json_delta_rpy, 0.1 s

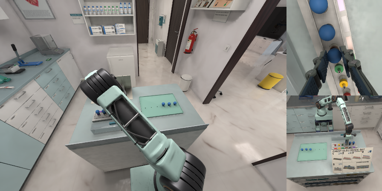R 548 323 942, -1 -1 -100, 100 0 -1, 29. Base. Camera 2 122 1573, 72 -11 -68, -16 -99 0

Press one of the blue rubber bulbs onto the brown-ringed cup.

{"arm": {"grip": 0.32}}
